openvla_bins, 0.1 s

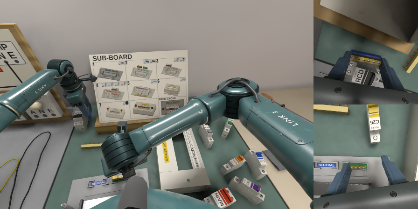R -94 199 468, -9 49 86, 92 -29 26, 61. L -314 21 643, 10 70 71, 28 66 -70, 56. Base. Head -7 43. Camera 542, 0 -73 -68

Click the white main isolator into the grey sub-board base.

140 120 132 127 110 105 141 126 127 113 137 133 141 107 128 128 128 128 128
